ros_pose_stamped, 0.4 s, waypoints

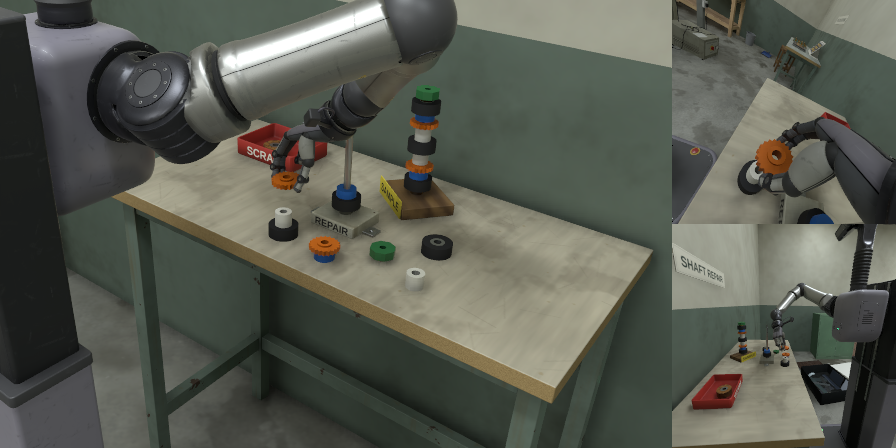R 359 -82 901, -33 9 -94, 27 96 0, 42, tips 13 12 104, 20 67 106, 5 66 105, -8 34 52. Base. Camera -429 -761 1396, 70 52 -48, 61 -79 4
pose: {position: {x: 0.3594, y: -0.0817, z: 0.9013}, orientation: {x: -0.134, y: -0.976, z: -0.023, w: 0.171}}
gripper: {position: 0.0424}
thumb: {thumb_x: 0.0127, thumb_y: 0.0115, thumb_z: 0.1044}
index: {index_x: 0.0198, index_y: 0.0670, index_z: 0.1056}
middle: {middle_x: 0.0051, middle_y: 0.0659, middle_z: 0.1050}
ring: {ring_x: -0.0082, ring_y: 0.0340, ring_z: 0.0524}
base: {forward: 0.0000, left: 0.0000, turn_left: 0.000}

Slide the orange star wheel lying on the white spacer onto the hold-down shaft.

pose: {position: {x: 0.4036, y: -0.1045, z: 1.0077}, orientation: {x: -0.220, y: -0.960, z: -0.038, w: 0.168}}
gripper: {position: 0.0277}
thumb: {thumb_x: 0.0138, thumb_y: 0.0219, thumb_z: 0.1029}
index: {index_x: 0.0189, index_y: 0.0596, index_z: 0.1051}
middle: {middle_x: 0.0051, middle_y: 0.0597, middle_z: 0.1040}
ring: {ring_x: -0.0082, ring_y: 0.0340, ring_z: 0.0496}
base: {forward: -0.0001, left: 0.0003, turn_left: 0.000}
